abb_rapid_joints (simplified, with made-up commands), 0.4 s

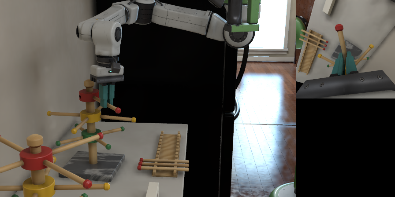R joints 29 103 -101 85 -78 78 -55, 848 142 280, 6 2 -100, 94 33 6, 11. Torso joints 453. Base. Camera 1017 1441 671, -22 -93 -28, -97 23 -1
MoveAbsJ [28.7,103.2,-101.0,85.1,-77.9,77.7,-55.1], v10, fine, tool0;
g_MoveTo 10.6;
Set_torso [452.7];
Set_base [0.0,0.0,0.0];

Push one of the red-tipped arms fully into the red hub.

MoveAbsJ [35.5,105.2,-99.9,98.4,-89.7,64.7,-44.9], v150, fine, tool0;
g_MoveTo 0.4;
Set_base [0.1,0.1,0.0];
